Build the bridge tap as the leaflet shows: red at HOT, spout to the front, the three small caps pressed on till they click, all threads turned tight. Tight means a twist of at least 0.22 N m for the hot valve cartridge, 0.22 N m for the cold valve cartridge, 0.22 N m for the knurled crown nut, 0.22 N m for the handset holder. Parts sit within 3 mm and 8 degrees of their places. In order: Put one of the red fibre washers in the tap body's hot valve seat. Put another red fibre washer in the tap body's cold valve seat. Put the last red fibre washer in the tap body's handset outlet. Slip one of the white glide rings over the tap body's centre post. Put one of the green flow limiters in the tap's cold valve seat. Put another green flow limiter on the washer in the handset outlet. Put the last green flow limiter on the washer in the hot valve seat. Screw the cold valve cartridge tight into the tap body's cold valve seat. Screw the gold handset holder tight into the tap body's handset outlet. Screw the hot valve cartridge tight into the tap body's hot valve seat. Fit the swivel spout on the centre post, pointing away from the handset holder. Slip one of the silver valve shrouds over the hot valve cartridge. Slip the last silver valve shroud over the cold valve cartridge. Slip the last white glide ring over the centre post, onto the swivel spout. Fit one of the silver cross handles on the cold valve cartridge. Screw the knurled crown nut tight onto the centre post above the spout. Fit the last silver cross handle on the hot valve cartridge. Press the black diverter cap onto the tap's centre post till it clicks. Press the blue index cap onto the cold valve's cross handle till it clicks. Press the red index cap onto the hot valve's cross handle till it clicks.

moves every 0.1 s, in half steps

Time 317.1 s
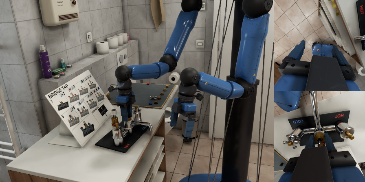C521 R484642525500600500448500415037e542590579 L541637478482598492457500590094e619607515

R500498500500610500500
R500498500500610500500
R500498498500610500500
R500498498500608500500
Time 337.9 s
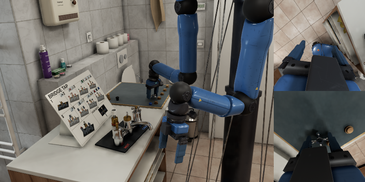C521 R521665650489598514577500563057e568608573 L525637438482598492457500590094e603607475

R451446468500484500500
R432454454500476500500
R419468445498472500500
R414474439498470500500
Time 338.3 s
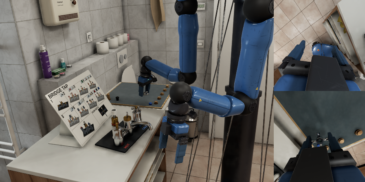C521 R505656639487598511564500577057e568608574 L525637438482598492457500590094e603607475

R416474433500468500500
R421474427500466502500
R427472422498466502500
R432470418498464500500
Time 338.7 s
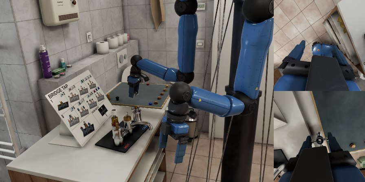C521 R488650623484598508543499590057e565608577 L525637438482598491457500590094e603607475

R438470413498464500500
R444472411498464500500
R450472406498462500500
R457470403498462500500
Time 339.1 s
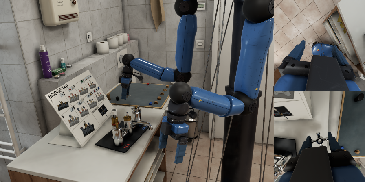C521 R477644603483599503516500599057e561608578 L525637438482598491457500590094e603607475

R463470401500462502500
R469470398500462500500
R473470396498462500500
R477470396498462500500
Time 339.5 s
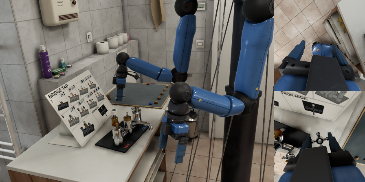C521 R470638581483598499488499599057e556607577 L525637438482598491457500590094e603607475

R483470395498464500500
R489470395498464500500
R493472394498462502500
R495472394497464508500
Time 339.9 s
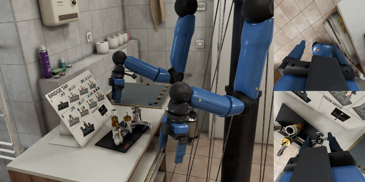C521 R468631558482598494461499592057e550607574 L524637438482598491457500590094e603607475

R497472396495466514500
R499472396497466510500
R503470393497464506500
R504472391497464506500
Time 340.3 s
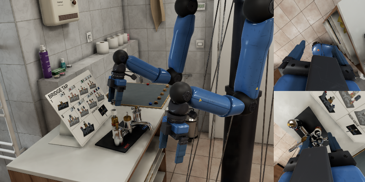C521 R468625534478596486439497579057e547606569 L525637438482598491457500590094e603607475

R506472391497466508500
R509474393497466506500
R509482395498466502500
R508502407502470496500
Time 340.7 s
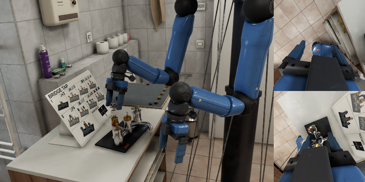C521 R470621511479596480421496561057e542603562 L525637438482598491457500590094e603607475

R508522427507474491500
R506532457509484487500
R507532483509494485500
R504520498505498490500
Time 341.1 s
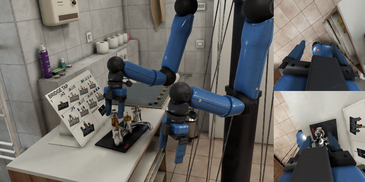C521 R471628503490598485415500553057e537601555 L524637437482598492457500590094e603607475

hold
hold
hold
hold
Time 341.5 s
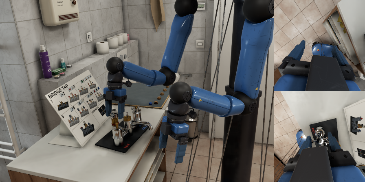C521 R471628503491598485415500553057e536600555 L525637438482598492457500590094e603607475

hold
hold
R500510502
R502524502502498502500
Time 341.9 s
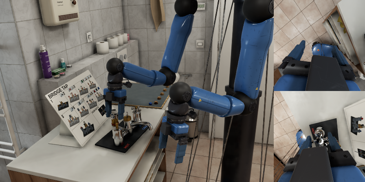C521 R471630503491598485415500553057e537600555 L525637438482598492457500590094e603607475

R502530500
R502530498500498500500
R502524500
R502520500
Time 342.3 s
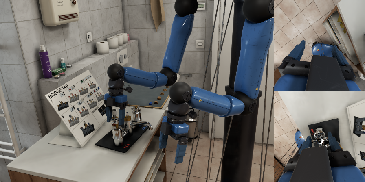C521 R471636503491599485414500551057e538601556 L525637438482598492457500590094e603607475

R500524500
R500530502
R500524502
R500514500
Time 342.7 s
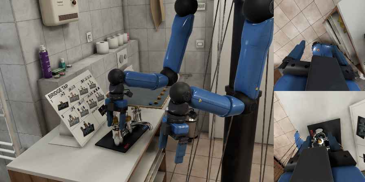C521 R471641503491599485414500551057e539602557 L525637438482598492457500590094e603607475

R500506500
hold
hold
R500500502500498500513
hold
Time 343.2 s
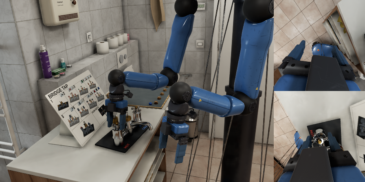C521 R471642503491598485414500551057e540602557 L525637438482598492457500590094e603607475

hold
hold
hold
hold
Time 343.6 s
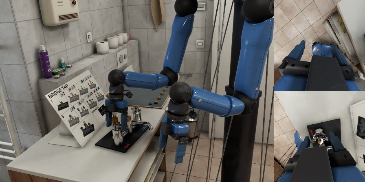C521 R471642503491598485414500551070e540602557 L525637438482598492457500590094e603607475

hold
hold
R500484498
R500466500500502500500
R499442510500504500500
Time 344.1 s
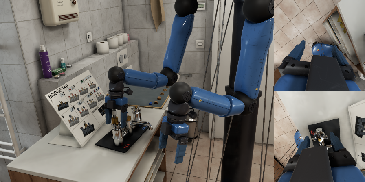C521 R471637503491599485414500552070e539602557 L525637438482598492457500590094e603607475

R494430527500508500500
R487442555498518502500
R483466584496528502468
R481488600498532502500
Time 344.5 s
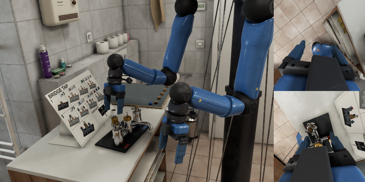C521 R468626517487598485424500565070e539602560 L525637437482598492457500590094e603607475

R479500606498534502500
R481506608498534502500
R485506606498534502500
R487504606498534502500
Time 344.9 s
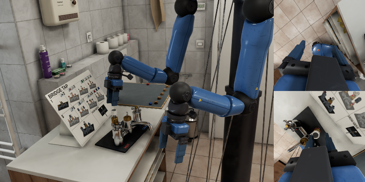C521 R464627541482598487443501582038e543605569 L525637438482598492457500590094e603607475

R487506606500536504500
R489506607500536504500
R492506609500536504500
R494506609500536504500
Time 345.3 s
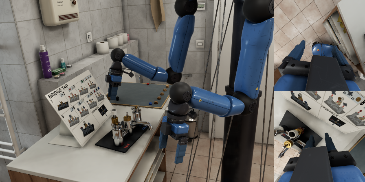C521 R462628565477597492467500594038e547606574 L525637438482598492457500590094e603607475

R495506607500534504500
R500504608500534504500
R502504608500536504500
R502506608500536504500
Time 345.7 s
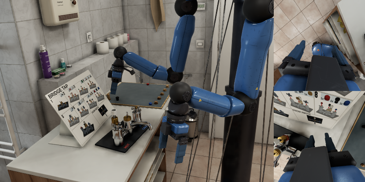C521 R462629589472596498493500600038e550606578 L525637438482598492457500590094e603607475

R504506608500536504500
R506504608502536504500
R508504610502536504500
R510506610502536504500
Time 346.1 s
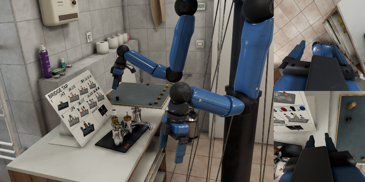C521 R464631613470595506521500598038e550606582 L525637438482598492457500590094e603607475

R512506609502536504500
R514504607502536504500
R514506607502534504500
R511520605502532502500
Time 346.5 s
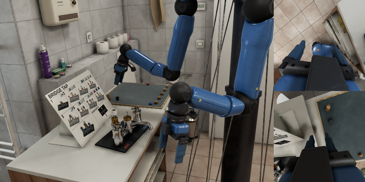C521 R467633636470594514546501589038e548605587 L525637438482598492457500590094e603607475

R507536598502530502500
R495554579502522502500
R487568555502514502500
R485558531
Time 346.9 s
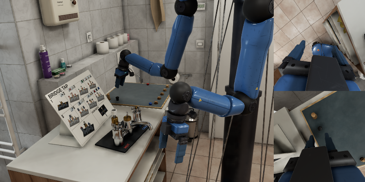C521 R466645652472594519558501581038e545604592 L525637438482598492457500590094e603607475

R487538513502502500500
R492518505
hold
hold
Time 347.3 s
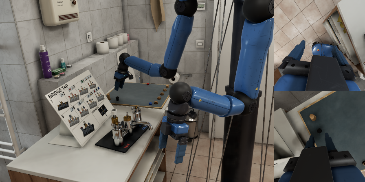C521 R465649653472594520559500581038e544604593 L525637438482598492457500590094e603607475

hold
R496514502
R490530505
R483550510
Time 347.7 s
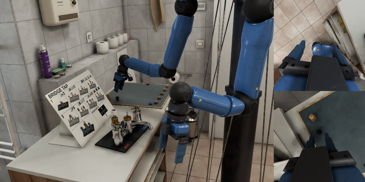C521 R463653654472594520558500581038e543603594 L525637438482598492457500590094e603607475

R481566512
R483560512
R487542509
R492528505
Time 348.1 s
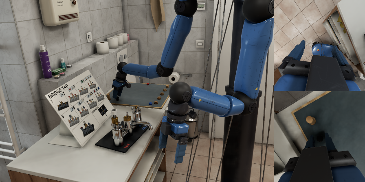C521 R460665656472594520558500581038e540602596 L524637438482598492457500590094e603607475

R496518502
R498508502
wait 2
R500500500500500500474
hold
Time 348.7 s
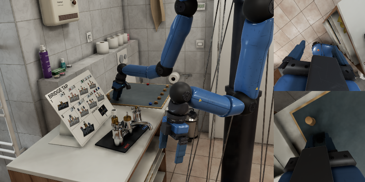C521 R459667657472594520558500581038e539601597 L525637438482598492457500590094e603607475

hold
hold
hold
hold
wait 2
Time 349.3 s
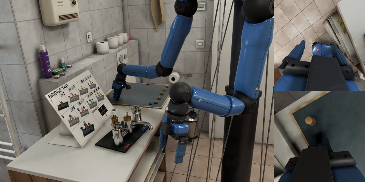C521 R459667656472594520558500581022e539601597 L525637438482598492457500590094e603607475

R502484500
R504468496
R508452473500494500500
R516444448500488500500
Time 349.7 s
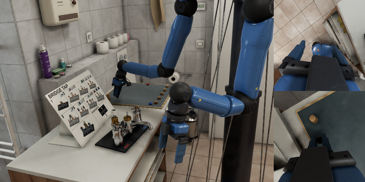C521 R460659653471594519556500583022e541602595 L524637438482598491457500590094e603607475

R523450424500482500500
R528462407500476500500
R527468399500474500500
R525470397500474500500
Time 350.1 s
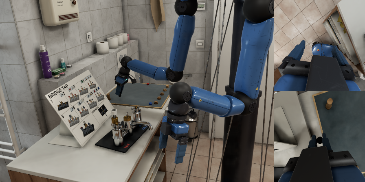C521 R466650632468594515541499591022e551606585 L525637438482598492457500590094e603607475

R523472398500474500500
R521472398498472500500
R519470396498472500500
R517468396498472500500
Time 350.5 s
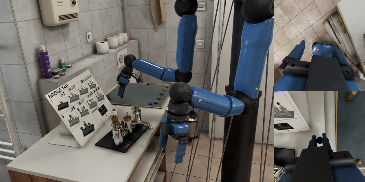C521 R471643610466594508522499598022e562608578 L525637438482598491457500590094e603607475

R517468396498472500500
R517470396500472498500
R515470394500472498500
R513468394498472500500
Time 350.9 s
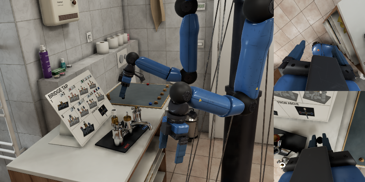C521 R474636587465594501501499600022e569608576 L525637438482598492457500590094e603607475

R513468394498470500500
R513468396498470500500
R513468394498472500500
R513468394498472500500
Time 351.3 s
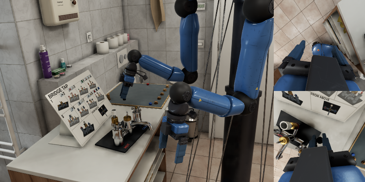C521 R477629565466594494480499598022e570608577 L525637438482598491457500590094e603607475

R511468395498470498500
R511466395498470498500
R511466395500470500500
R509468395500472500500
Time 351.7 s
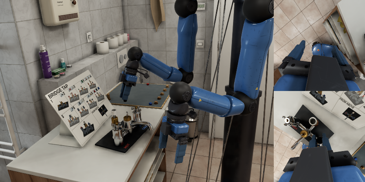C521 R480622542468594487459498591022e564608576 L525637438482598491457500590094e603607475

R509476397498472500500
R510486405498474498500
R508500433498482498500
R505512463498490500500
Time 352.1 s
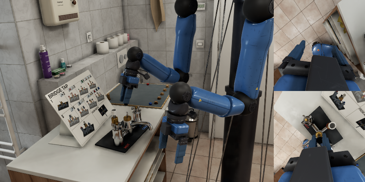C521 R482621525471594482445499584022e557607571 L525637437482598492457500590094e603607475

R501512486
R500504496500498500500
hold
hold
hold
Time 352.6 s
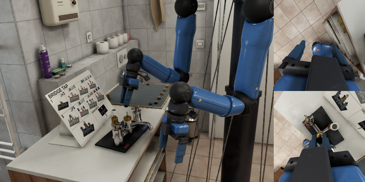C521 R482622524471594481444499583022e557607571 L525637438482598492457500590094e603607475

hold
hold
hold
R502512502
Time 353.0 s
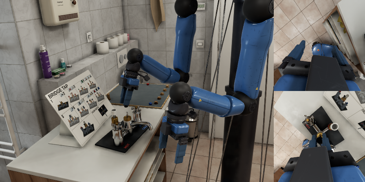C521 R481622524471594481444499583022e557607571 L525637438482598492457500590094e603607475

R502526502
R500530500
R500526500
R502518500
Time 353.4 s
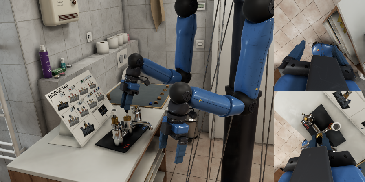C521 R482628524471594481444499583022e560608573 L525637438482598492457500590094e603607475

R500512500
R500508500
R500504502
hold
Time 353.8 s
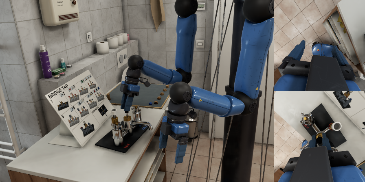C521 R482630524471594481444500583022e560608573 L525637438482598492457500590094e603607475

R500500500
R500500500
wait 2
R500506500
R500512500
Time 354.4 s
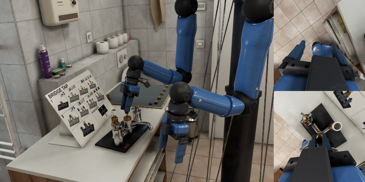C521 R482631524471594481444499583022e561608573 L525637438482598492457500590094e603607475

R500514500
R500514500
R500514500
R500518500
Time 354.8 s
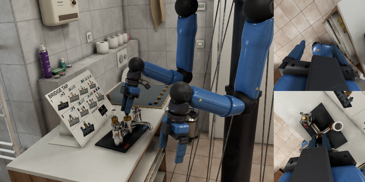C521 R482632524470594481444499583022e562608574 L525636438482598492457500590094e603607475

hold
hold
hold
R500512500
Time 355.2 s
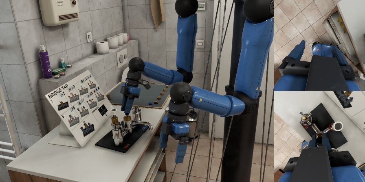C521 R482632524470594481444499583022e562608574 L525637438482598492457500590094e603607475

R500506500
R500500500
R500494500
hold
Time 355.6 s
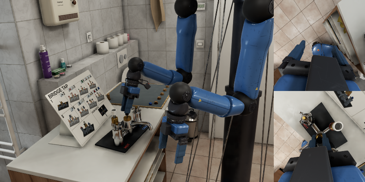C521 R482632524471594481444499583022e561608574 L524637437482598492457500590094e603607475

hold
hold
R500496500498500500514
R500498500
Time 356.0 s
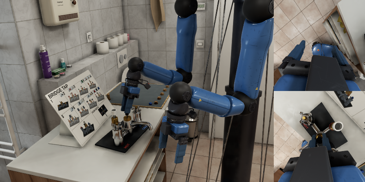C521 R482632524471594481444500583022e561608574 L525636438482598492457500590094e603607475

hold
hold
hold
R500502502
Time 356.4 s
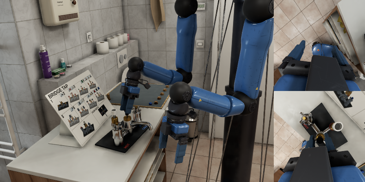C521 R482632524471594481444500583036e561608574 L525637438482598492457500590094e603607475

hold
hold
hold
R500486500
R500470504
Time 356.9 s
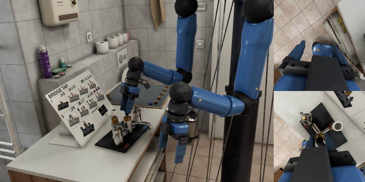C521 R482631524471594481444500583036e561608574 L525637438482598492457500590094e603607475

R496456522502498500500
R490452545502494498500
R484468570502492498500
R480492590502490498500
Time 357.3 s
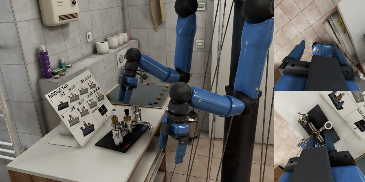C521 R480622533473594480441500581036e558607573 L525637437482598492457500590094e603607475

R481510598502488496500
R483518600504488496500
R485520602506488497500
R487522600504488498500
